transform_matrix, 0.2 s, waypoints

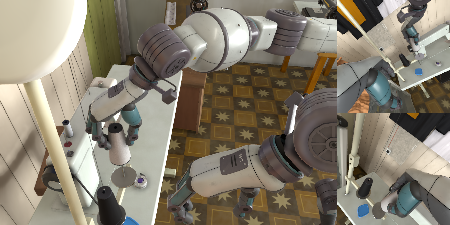R 1014 136 1157, 1 0 -100, 100 8 1, 32, tips 22 31 153, 30 81 155, 6 84 154. L 822 351 1201, 0 2 -100, -100 9 1, 70, tips 21 -13 153, 30 -103 154, 6 -103 154. Camera 915 603 1661, -4 -74 -67, -100 5 0
right matrix: -0.083 0.997 0.011 1.014 0.997 0.083 -0.002 0.136 -0.003 0.011 -1.000 1.157; gripper: 0.032; thumb: 0.022 0.031 0.153; index: 0.030 0.081 0.155; middle: 0.006 0.084 0.154
left matrix: -0.087 -0.996 -0.004 0.822 -0.996 0.086 0.021 0.351 -0.021 0.006 -1.000 1.201; gripper: 0.070; thumb: 0.021 -0.013 0.153; index: 0.030 -0.103 0.154; middle: 0.006 -0.103 0.154

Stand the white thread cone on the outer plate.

right matrix: -0.083 0.996 0.009 1.014 0.997 0.084 -0.001 0.136 -0.002 0.009 -1.000 1.076; gripper: 0.017; thumb: 0.024 0.049 0.149; index: 0.030 0.070 0.152; middle: 0.006 0.078 0.152
left matrix: -0.095 -0.995 -0.004 0.823 -0.995 0.095 0.023 0.350 -0.022 0.006 -1.000 1.201; index: 0.030 -0.104 0.154
